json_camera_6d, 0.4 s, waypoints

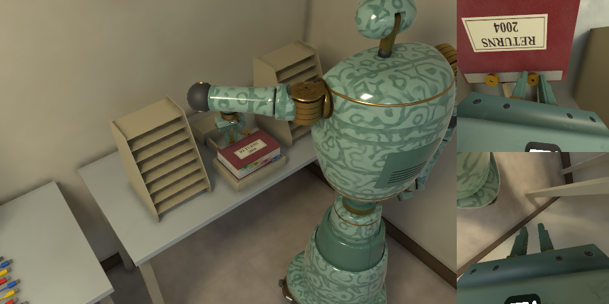R 723 175 1863, -14 29 95, -33 -91 23, 22. L 12 -51 1694, 7 73 68, -94 28 -21, 23. Base. Camera 2041, -6 -73 -69
{"right": {"position": [0.723, 0.175, 1.863], "rotation": [-0.933, 0.283, -0.222, -0.332, -0.914, 0.233], "gripper": 0.022}, "left": {"position": [0.012, -0.051, 1.694], "rotation": [0.339, 0.624, -0.704, -0.938, 0.277, -0.207], "gripper": 0.023}, "base": [0.000, 0.000, 0.000]}

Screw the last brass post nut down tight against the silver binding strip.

{"right": {"position": [0.723, 0.175, 1.863], "rotation": [-0.933, 0.283, -0.222, -0.332, -0.914, 0.233], "gripper": 0.022}, "left": {"position": [0.012, -0.052, 1.693], "rotation": [0.597, 0.516, -0.614, -0.799, 0.448, -0.401], "gripper": 0.034}, "base": [0.000, 0.000, 0.000]}
